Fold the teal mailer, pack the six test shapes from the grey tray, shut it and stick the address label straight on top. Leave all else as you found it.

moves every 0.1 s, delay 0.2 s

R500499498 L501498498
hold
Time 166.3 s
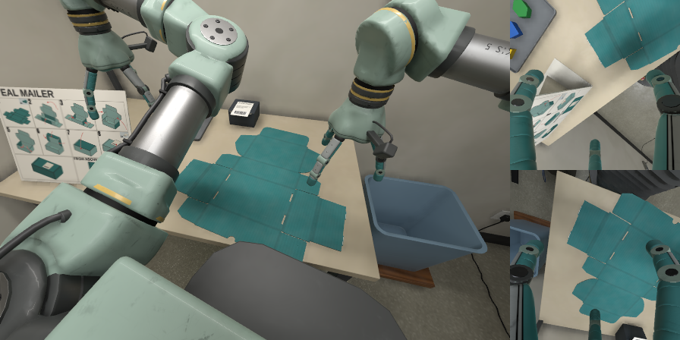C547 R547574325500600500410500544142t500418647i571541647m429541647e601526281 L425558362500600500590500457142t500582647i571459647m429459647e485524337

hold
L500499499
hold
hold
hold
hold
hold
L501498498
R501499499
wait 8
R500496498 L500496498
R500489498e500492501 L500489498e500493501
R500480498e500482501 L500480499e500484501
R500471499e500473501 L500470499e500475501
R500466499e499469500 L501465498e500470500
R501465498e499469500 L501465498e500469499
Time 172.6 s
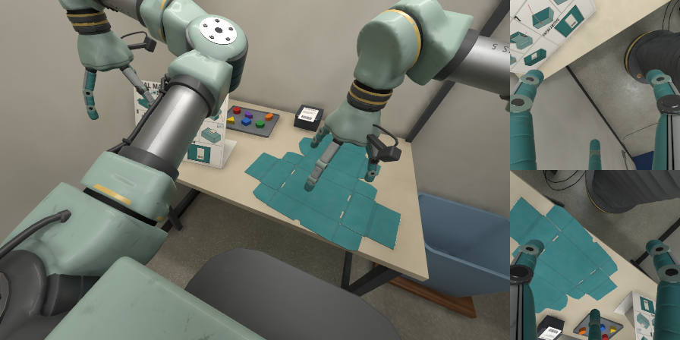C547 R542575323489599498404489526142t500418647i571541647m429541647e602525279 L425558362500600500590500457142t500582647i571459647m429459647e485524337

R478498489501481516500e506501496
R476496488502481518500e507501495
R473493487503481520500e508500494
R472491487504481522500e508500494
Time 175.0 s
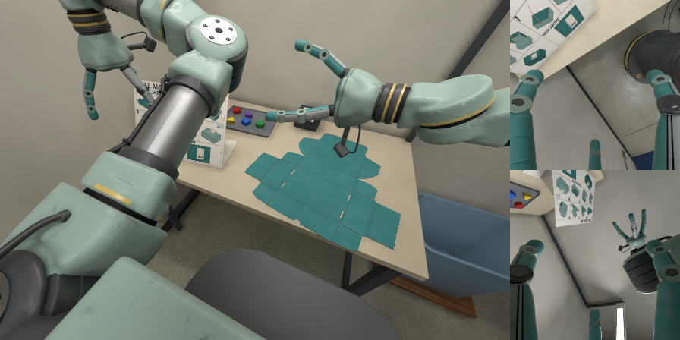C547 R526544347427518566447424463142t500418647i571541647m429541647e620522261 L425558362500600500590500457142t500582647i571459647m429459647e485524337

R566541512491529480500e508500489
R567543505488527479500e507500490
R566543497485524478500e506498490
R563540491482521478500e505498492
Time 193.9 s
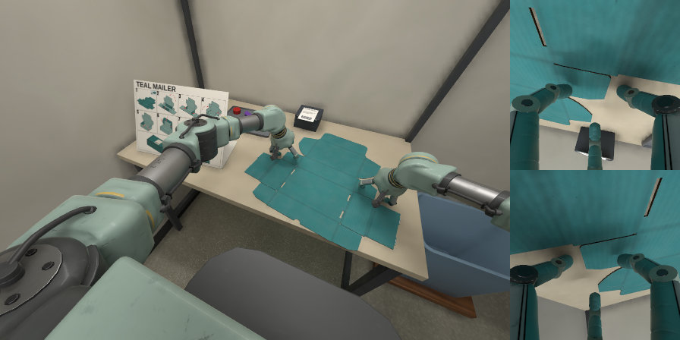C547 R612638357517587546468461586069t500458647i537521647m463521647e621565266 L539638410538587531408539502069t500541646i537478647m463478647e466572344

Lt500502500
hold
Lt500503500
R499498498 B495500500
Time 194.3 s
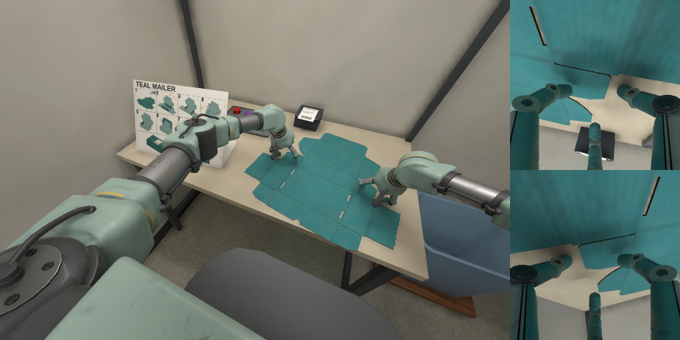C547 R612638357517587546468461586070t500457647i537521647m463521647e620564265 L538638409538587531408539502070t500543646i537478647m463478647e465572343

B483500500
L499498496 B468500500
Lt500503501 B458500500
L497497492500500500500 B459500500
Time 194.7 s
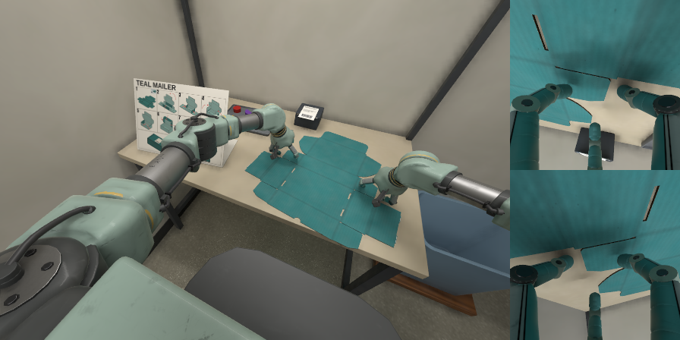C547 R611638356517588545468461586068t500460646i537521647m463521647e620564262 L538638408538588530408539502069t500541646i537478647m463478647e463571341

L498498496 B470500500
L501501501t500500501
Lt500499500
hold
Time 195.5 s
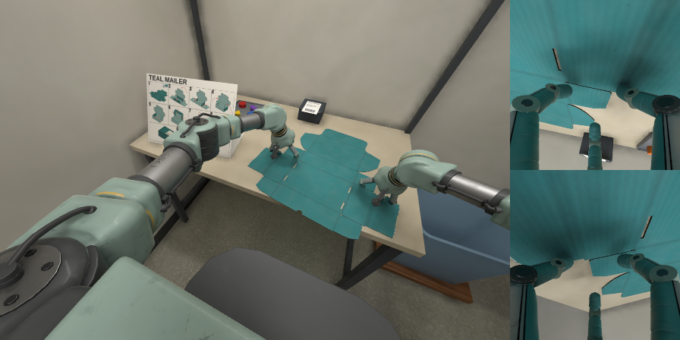C547 R612638357517588545468462587068t500459646i537521647m463521647e620564265 L538638409537588530408538502069t500541646i537478647m463478647e466572343

Rt500497501 Lt500503501
hold
Rt500496501 L499500498t500504501
hold
Rt500495501
Lt500505501
R500499501t500495501 L500499501
R502501507 L501500507
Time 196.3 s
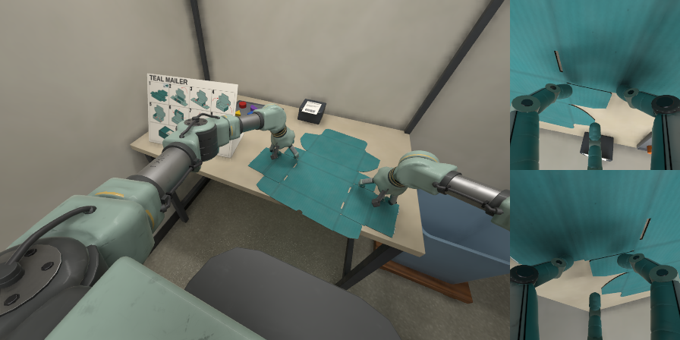C547 R612638357517587546468461586069t500458647i537521647m463521647e621564266 L539638409538588530408539502069t500541647i537478647m463478647e466572344

R504503514t500495501 L503502515t500505500
R506505520 L504504520t500505500
R503506516500499501500t500496500 L502505514500499499500t500504500
R500506508501498501500 L495504501500498499500
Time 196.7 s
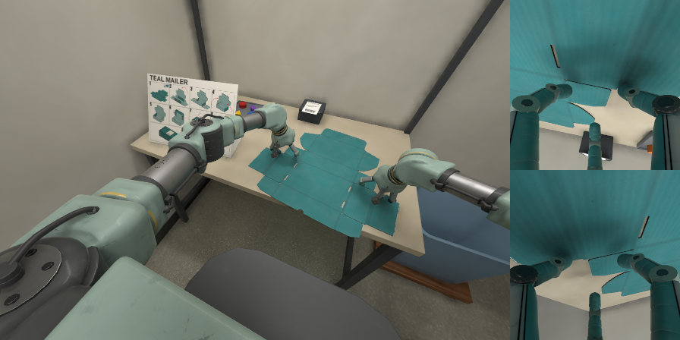C547 R613638361517587545468461586070t500456647i537521647m463521647e618565269 L540638414538588530408539502070t500543646i537478647m463478647e474572343

R496505500501496501500 L488504488501496500500
R492505495501494500500t500497501 L481504477500494500500t500504501
R488505491501492501500t500497501 L475504468500493500500
R484505487501491501500t500497501 L471503461499491499500
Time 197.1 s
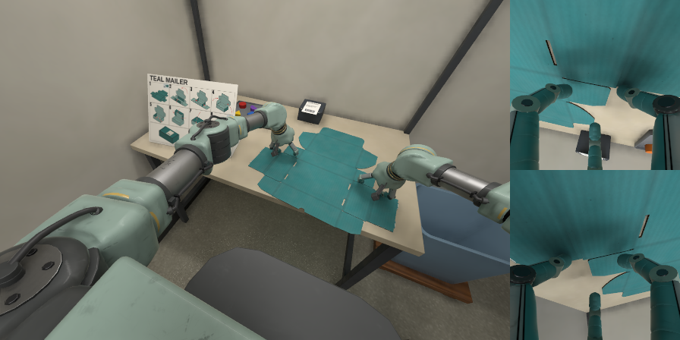C547 R613638363516588545465462586070t500457646i537521647m463521647e617565270 L538638413536587532408539499069t500541646i537478647m463478647e469572343

R483504485501491501500 L470503457499491499500t500507502e443494503
R482504482501492501500 L472503457499492499500e451495500
R483504481501493501500 L475504459499493499500t500507502e461496499
R485504479t500494502 L479504464t500507501
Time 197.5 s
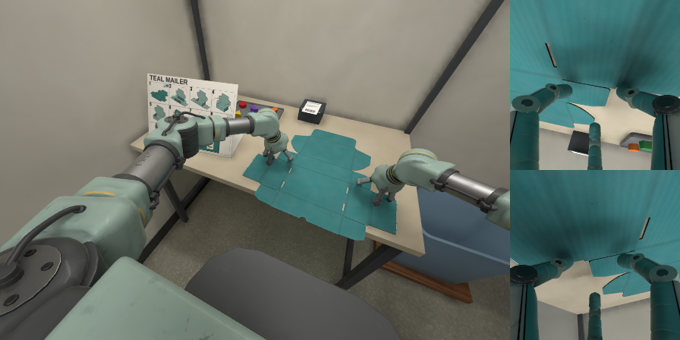C547 R609638359511587547457462582069t500459646i537521647m463521647e620565266 L529638402533587536408539490069t500541646i537478647m463478647e450570345

R487504479 L484504470t500508501
R490504483500499502500t500493502 L490504479t500509501
Rt500492501
hold
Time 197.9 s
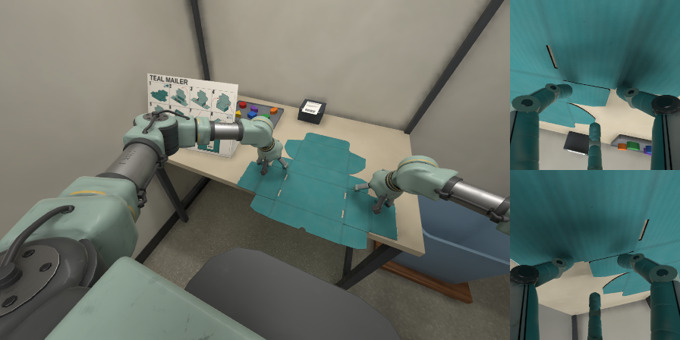C547 R605638354510587548453461579068t500459647i537521647m463521647e623565263 L523638393532587537409539487069t500542647i537478647m463478647e441569345

Rt500491501 Lt500509501
hold
Rt500490501
R497504494 L498504494t500510501
R495504487500502501500t500489501 L497504489499500499500
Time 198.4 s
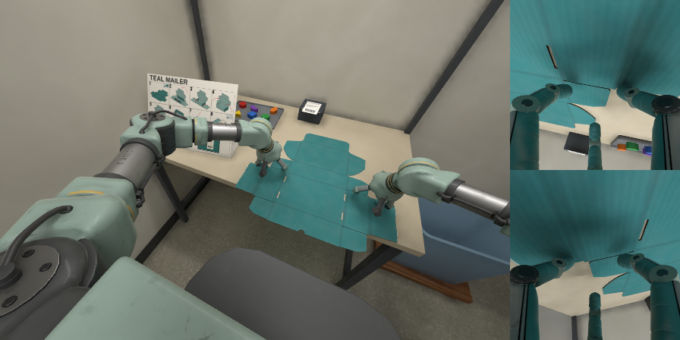C547 R604638353509587548453461579068t500459647i537521647m463521647e624565262 L523638392532587537409539487069t500542647i537478647m463478647e440569345

R493505480t500489501 L496504484499501499500
R492505475500503501500 L495504481499502499500t500510501
R492505476t500489501 L496504482
R494505482500502501500 L496505487
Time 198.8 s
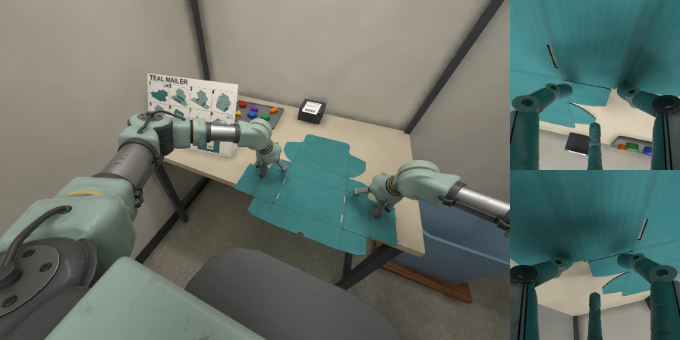C547 R603638349510587548454461580069t500458646i537521647m463521647e625565259 L522638389532587537409539488070t500543647i537478647m463478647e438568344

R497505490t500489501
hold
Rt500488501 L499505496
Lt500510501
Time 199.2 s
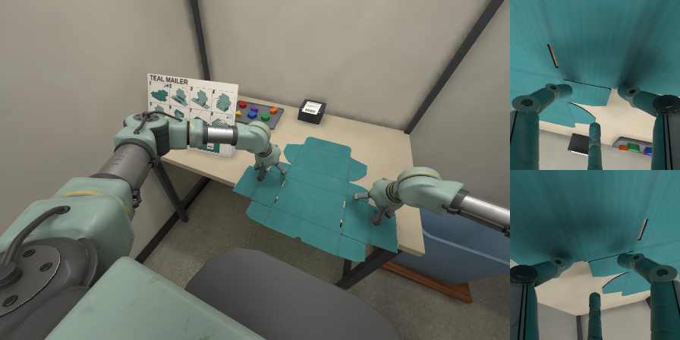C547 R601638345510587548455461581069t500458646i537521647m463521647e627565257 L521638386533587536408539489070t500543646i537478647m463478647e437569344

L499504496
R499499496 L499499496
R499492497t500494501i497499500m502499500 L498492496499500499500t500507501i498501500m502501500
R501482501502496504500t500500501i496498499m504498499 L493486495500505502500t500502500i491506500m510506500
R503473507505490507500t500511498i488493497m512493497 L485482495502512506500i490506500m510506500
R504466511508484509500t500522495i478487493m522487493e510487487 L480480491504518509500t500500499i489506500m511506500
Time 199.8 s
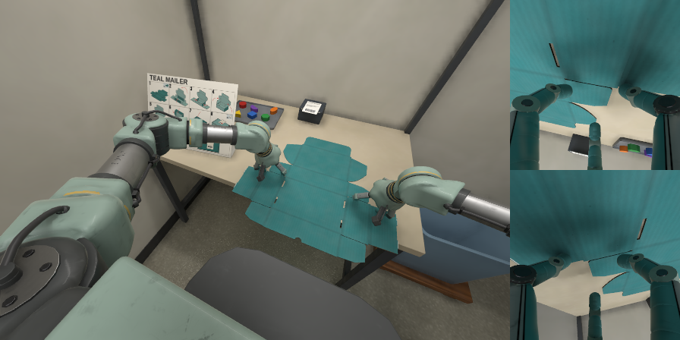C547 R601636344509587548455461581069t500454647i535520647m464521647e627564256 L521636385533588535408538490069t500547647i535480647m465480647e436567344

R505465513510482509500t500502500i501500501m500500501e510490485 L478482487504520511500t500501500i489506500m511506500
R506465515511482509500t500496502 L484486482504521511500i489506500m511506500
R505467517512482509500 L491491477503521511500i489506500m511507500
R505471521513482509500 L498495473503521511500t500497500i498501499m502502499
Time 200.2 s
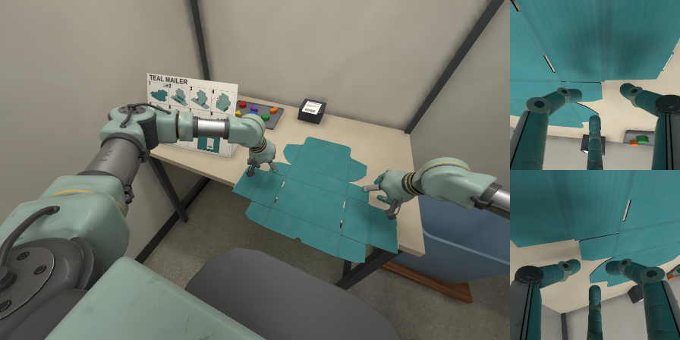C547 R602626349491583556446449567051t500464646i528516646m472516646e631560251 L514631382530590533405528511048t500547647i521488647m479488647e430562344

R503477525514482509500 L502497471503521511500t500488499i491506495m509506495
R501485529515483508500 L504498470503522510500t500495500i495503500m504502500
R499493533516484507500 L505499470503522510500t500490500i498501501m502501501
R498500532516485507500 L505500469502522510500t500489500i499500502m500500502
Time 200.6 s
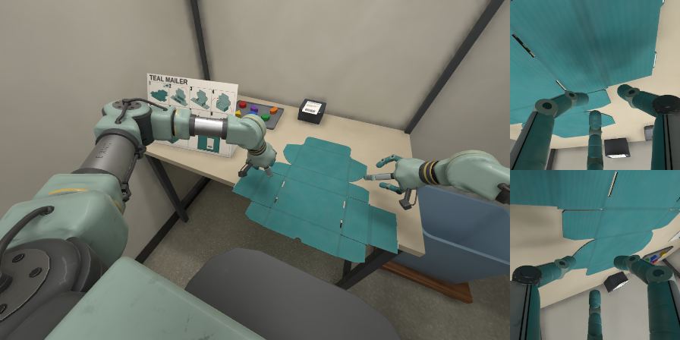C547 R603618357472572563441435548059t500462647i533518647m468518647e630564251 L514630373527592529407516535030t500539646i513493645m487493645e430560344

R497503530515487506500 L505500469502522510500t500488500
R498503520511491504500 L506499469502522510500t500488500
R498501511 L506499470502522510500t500489500m501500500
L505499470502522509500t500488500
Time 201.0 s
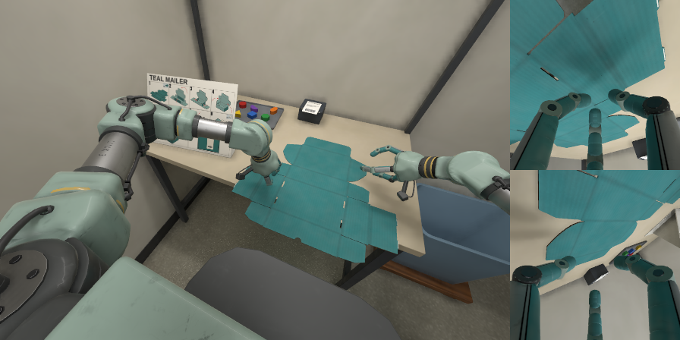C547 R602618367457559568440425527059t500462647i533519647m468519647e624575257 L515630363523594526418505557021t500526646i512493647m487493647e433558345

L505499469501522509500t500494497i491505495m509505495
R499498499501500500500 L505499470501522509500t500499500i500501500m501500500
L505499470501523509500t500498500i498502499m502501499
R499499499 L506499470501523508500t500491497i492505495m508505495
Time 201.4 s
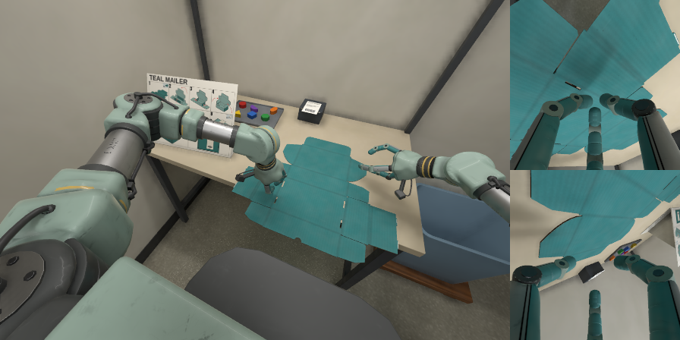C547 R602618369456557569440424525059t500462647i533519647m468519647e623576257 L517630354519596522435496575007t500516645i508495644m492495644e438557346

L505499470500523508500t500500501i503498502m497499502
L505499470500523508500t500500501i501499500m500500501
L505500470500523508500i505496503m495496503
L505499470500523507500
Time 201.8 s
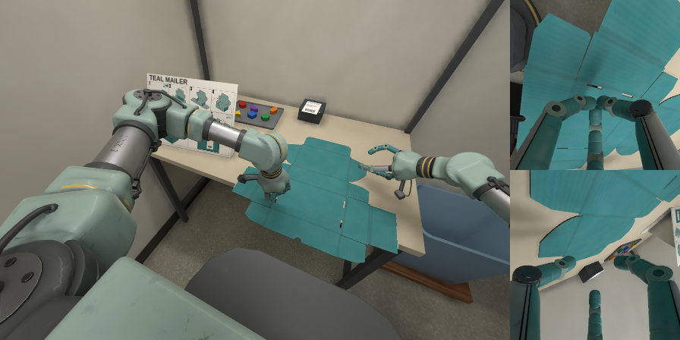C547 R602618369455557569440424524059t500462647i533519647m468519647e623577257 L519631344516597518457490590007t500514646i509495645m491495645e443555346

L505499470500523507500
L505499469499523507500
L505500470499523507500
L505500469499523507500
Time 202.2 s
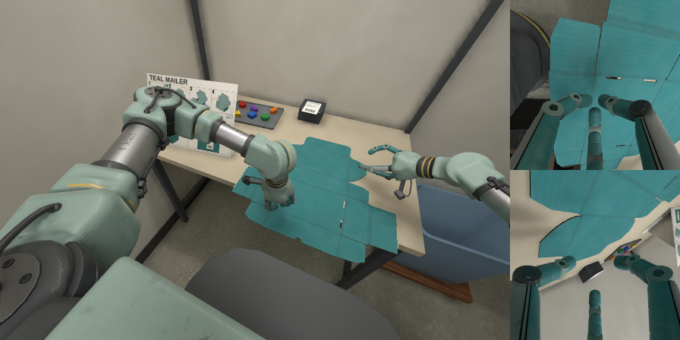C547 R602618369456557569440424524059t500462647i533519647m468519647e623577257 L520631335512598515483487598011t500513646i511493647m488493647e449554347

L505500470499523506500
L506502471499523506500
L506505472498523506500
L506511476498523506500
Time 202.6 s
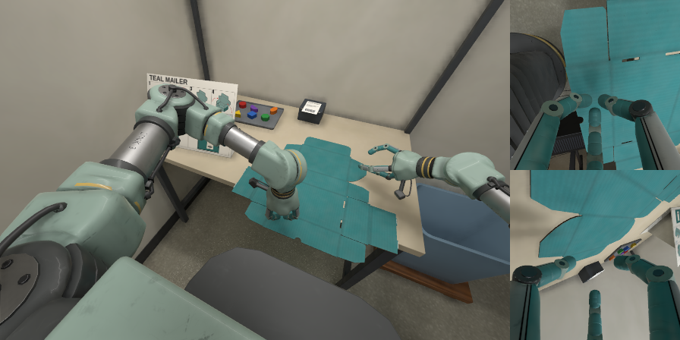C547 R602618369456557569440424524059t500462647i533519647m468519647e623577257 L522631325508599511509488599011t500513646i511493647m488493647e456554347

L506518482498523505500
L506523488498520504500
L505525492498516503500
L504523496
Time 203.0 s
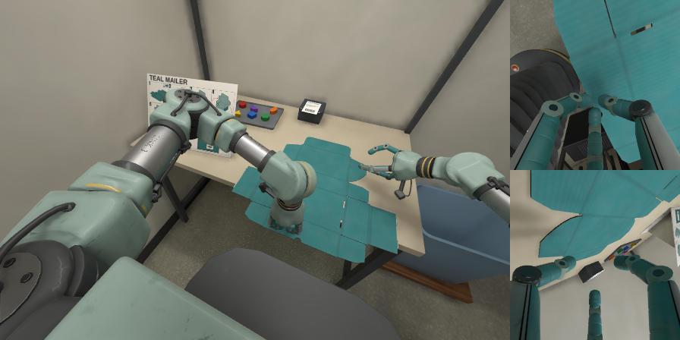C547 R602618369456557569440424524059t500462647i533519647m468519647e623577258 L524636318504600508535491593011t500513646i511493647m488493647e462558346

L502520499500505501500
L501518502
L500517503
L500513502
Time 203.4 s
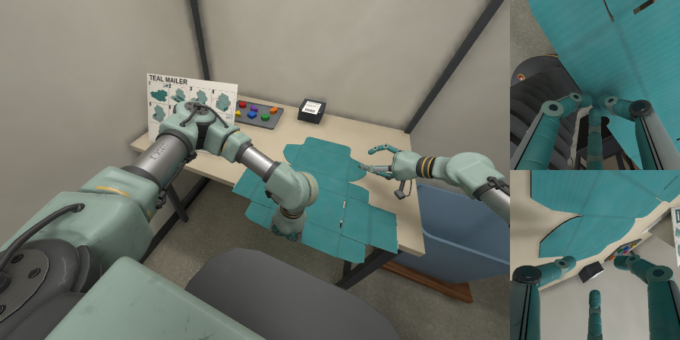C547 R602618369456557569440424524059t500462647i533519647m468519647e623577257 L525644318503600506543493590011t500513646i511493647m488493647e464564345

Lt500501501
hold
L499500500t500502501
hold
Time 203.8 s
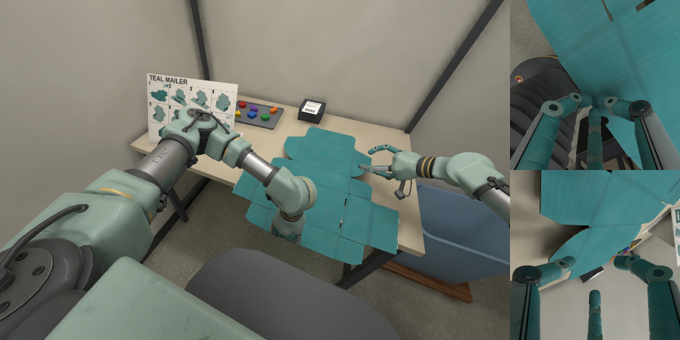C547 R602618369456557569440424524059t500462647i533519647m468519647e623577257 L525647318503600507543493590011t500513646i511493647m488493647e464567345

hold
Lt500502501
Lt500503501
L500500500
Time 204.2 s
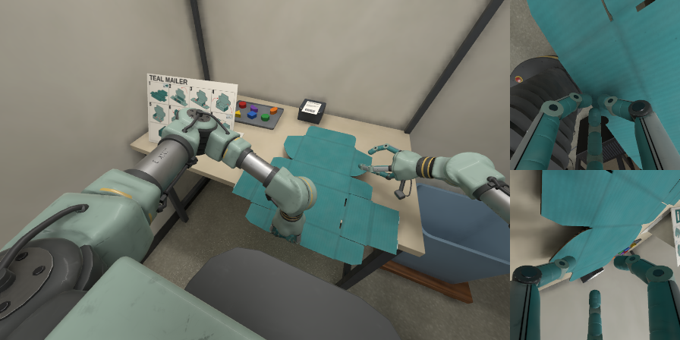C547 R602618369455557569440424524059t500462647i533519647m468519647e623577258 L525647319503600507543493590011t500513646i511493647m488493647e464567345

L500500501
Lt500502501
hold
hold
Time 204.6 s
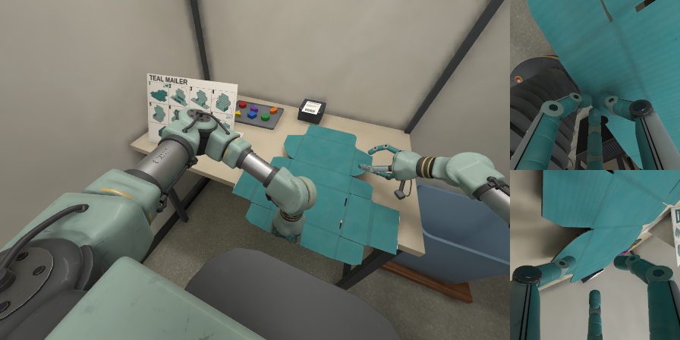C547 R602618369455557569440424524059t500462647i533519647m468519647e623577258 L526648319503600507543493590012t500514647i511493647m488493647e464567345

R499515500
R499531501 Lt500501501
R499540502
R499535503
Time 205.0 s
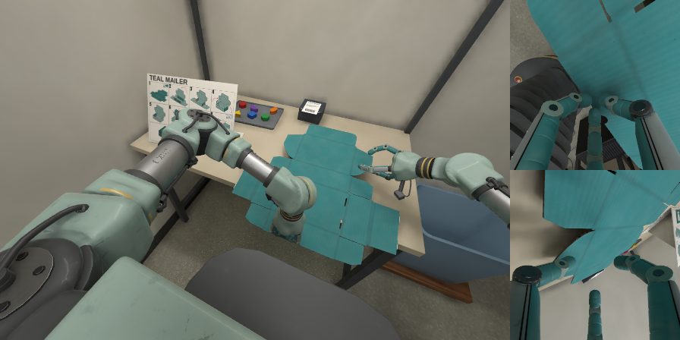C547 R602622369455557569440424524059t500462647i533519647m468519647e622579258 L526648319503600507543493590012t500515647i511493647m488493647e464567345

R493521507
R486510510e485504516 Lt500501500
R480502513
R478500514
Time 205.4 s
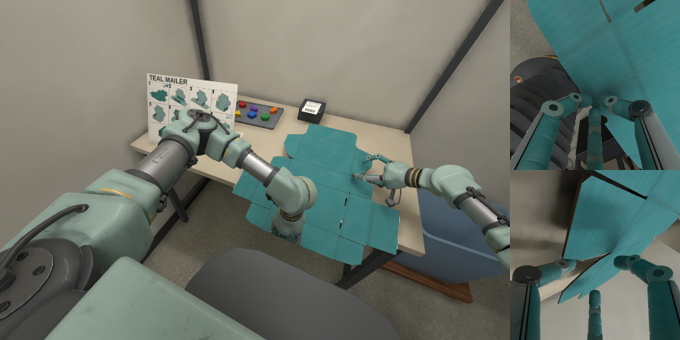C547 R601632371455557569440424524059t500462647i533519647m468519647e617585261 L526648319503600507543493590012t500514647i511493647m488493647e464567345

R478499514
R478500513 L499498499
R484499509 L498491497
L497484495
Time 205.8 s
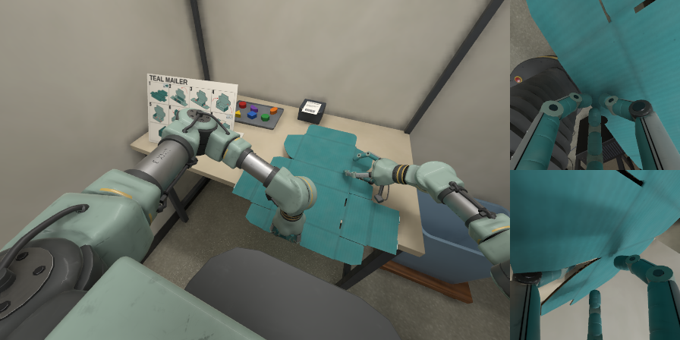C547 R594632376455557569440424524059t500462647i533519647m468519647e613584266 L526648319503600507543493590012t500514647i511493647m488493647e464567345

L496477493
L497476495t500499500
L503478508506500497500
Rt500500499 L508482523512500494500
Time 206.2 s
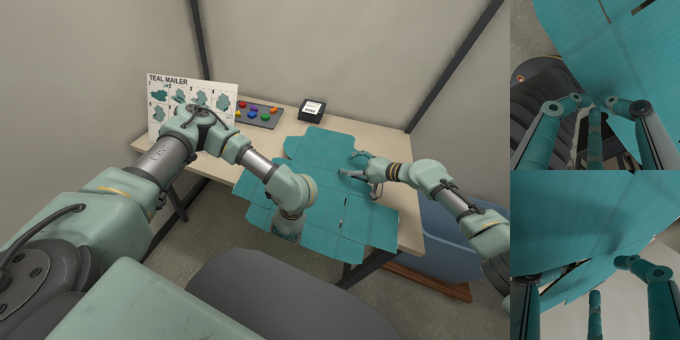C547 R592632377455557569440424524059t500462647i533519647m468519647e612584267 L525642317503600507543492590012t500515647i511493647m488493647e464562345

L513485535518500492500
L514486540520500491500
L515487541521500490500
L515487541521500490500
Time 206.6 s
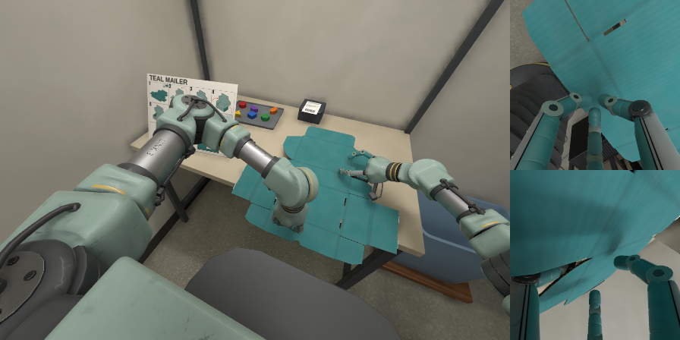C547 R592632377455557569440424524059t500462646i533519647m468519647e612584267 L529637327510597522542475587011t500514647i511493647m488493647e464559346

L514490541521499490500
L512494542521499490500
Rt500500501 L510500543521500490500
L508506541521500491500
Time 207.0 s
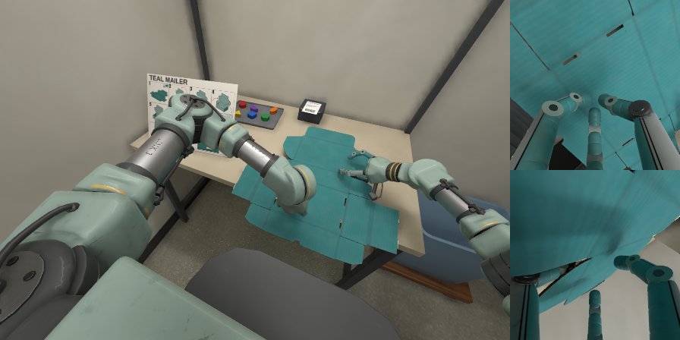C547 R592632377455557569440424524059t500462646i533519647m468519647e612584267 L534634342521587544537452579011t500514647i511493647m488493647e463560346

L505513532518500492500
L502517521515500493500
R498498498500499497500 L500519510510500495500
R498498497501498494500 L499519503
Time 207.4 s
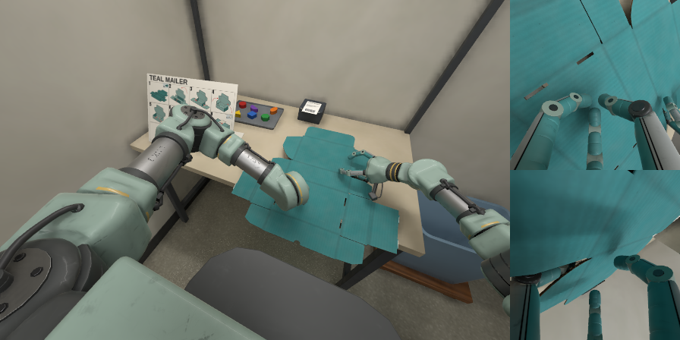C547 R592632377455557569440424524060t500461647i533519647m468519647e612584267 L537637354528574561532433567011t500514647i511493647m488493647e461567345

R497498497501497492500 L499519498
R497499497501497491500t500501499 L498520496i501499500
R498499498t500502499 L498518495i501497501
Lm498494502
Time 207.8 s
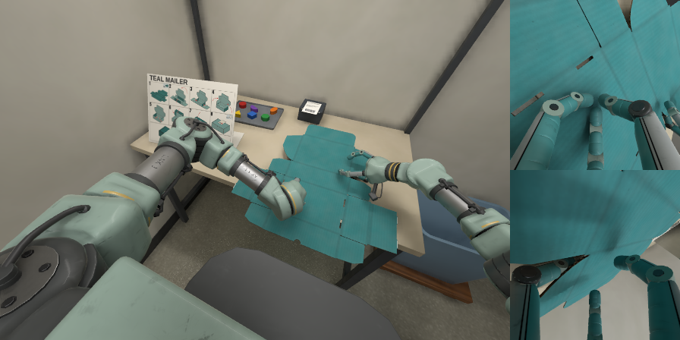C547 R591633377458559568434428522060t500460647i533519647m468519647e612583268 L537642355531570565530429563009t500514647i512498645m489498645e460573344

R500498499500500498500 L498511498i501491503m497493503
Rt500503499 Li501488504m496491504
Li501486504m495489505
Li502485504m495488505
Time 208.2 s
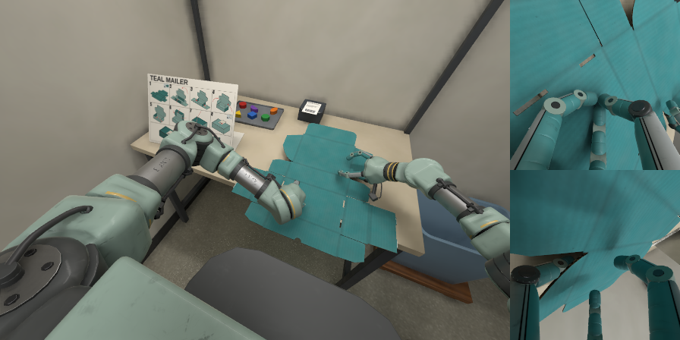C547 R591633377459560568432430521060t500461647i533519647m468519647e613583268 L537643355531569565530428563009t500514647i512502644m489502644e461575344

Rt500503500 Li502484505m494486506
R500494499500497498500 Li502482505m494485506
R499488497501493497500 Li503481505m493484506
R499483496502489495500 Li503481505m493483506
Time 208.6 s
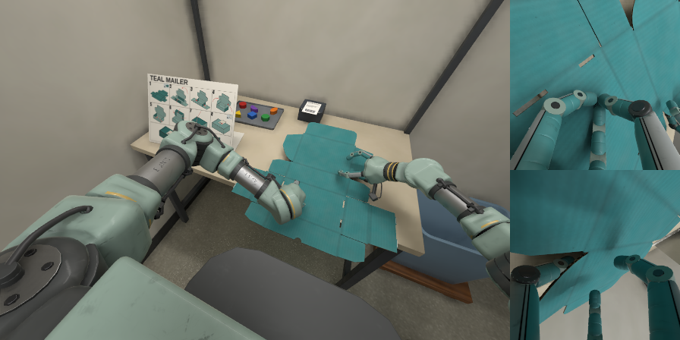C547 R592633377459560568432430521059t500462647i533519647m468519647e613583268 L537643355531569565530428563009t500514647i512501644m489500644e461575344

R498480494503486494500 Li504482506m493482506
R499477493503484492500 Li505481506m493481506
R500474491503482490500t500503499 Li505480506m492480506
R501471490504481489500 Li505479505m492479506
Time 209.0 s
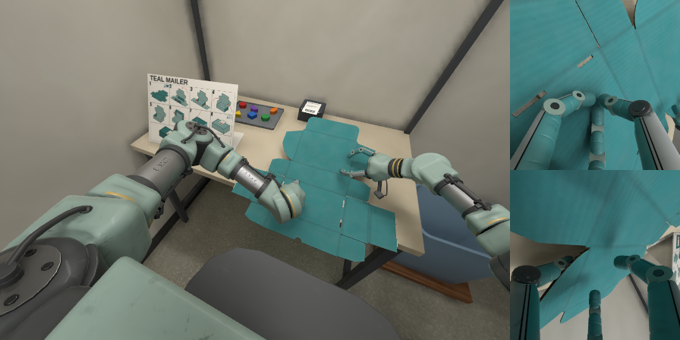C547 R591628376453561564426434509059t500462647i533519647m468519647e613581268 L537642355531569565529428562009t500514647i512499645m489499645e461574344

R501470487504480489500 Li505478505m492478506
R500468484503480488500e507478503 Li505478505m492477505
R499467481501480487500e509472500 Li505477504m492477505
R497468478499481486500 Li504476504m491476505
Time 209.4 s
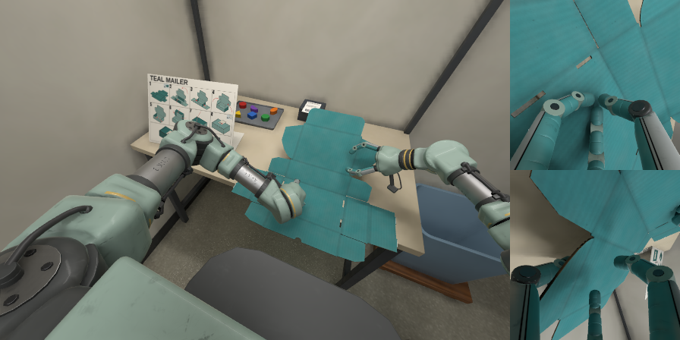C547 R591618372448564556418443489059t500462646i533519647m468519647e615576269 L537642355531569566529427562009t500514647i512497646m489497646e461574344

R495470476497483484500t500503500 Lm491476505
R493473473496485483500 Li505476504
R491476471497486482500 Lm490476505
R490479467498486481500 Li505476504
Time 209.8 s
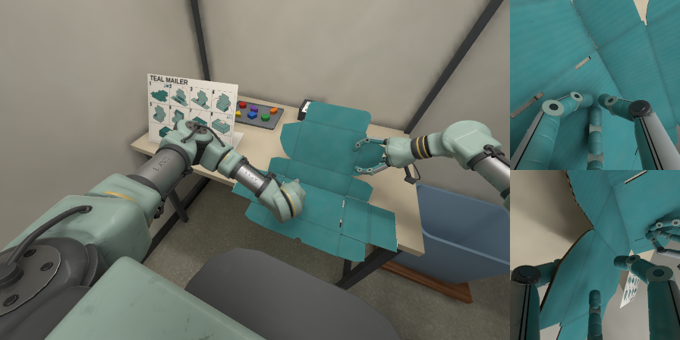C547 R590609364449574545414457473059t500462647i533519647m468519647e619566267 L537642356531568566529427562010t500514647i512495646m489495646e461574345

R489482464500485481500 Li505476504m490476505
R488485460501484482500 Li505476504m489476505
R488489457502483484500 Li505475504m489475505
R487493455503482486500t500502499
